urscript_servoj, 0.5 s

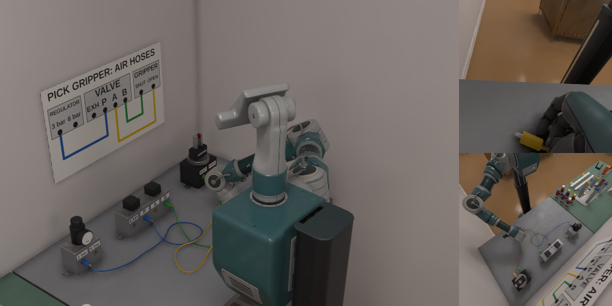R joints 78 59 -112 87 -79 93 56, 371 -369 -4, -9 -34 -94, -92 38 -5, 13, tips 17 27 106, 17 67 107, 7 43 74, -10 40 66, -22 39 59. Torso joints 749. Base. Camera -620 905 1224, 57 -66 -50, -76 -65 0
servoj([1.3658, 1.0309, -1.9528, 1.5159, -1.3752, 1.6295, 0.9773])
rq_move(222)
set_thumb([0.017, 0.027, 0.106])
set_index([0.017, 0.067, 0.107])
set_middle([0.007, 0.043, 0.074])
set_ring([-0.010, 0.040, 0.066])
set_little([-0.022, 0.039, 0.059])
set_torso([0.749])
set_base([0.000, 0.000, 0.0000])

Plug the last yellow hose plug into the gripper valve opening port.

servoj([1.3610, 1.0293, -1.9534, 1.5173, -1.3768, 1.6227, 0.9798])
rq_move(255)
set_thumb([0.018, 0.038, 0.103])
set_index([0.019, 0.058, 0.104])
set_middle([0.007, 0.043, 0.071])
set_ring([-0.010, 0.040, 0.063])
set_little([-0.021, 0.039, 0.057])
set_base([0.000, 0.000, -0.0001])
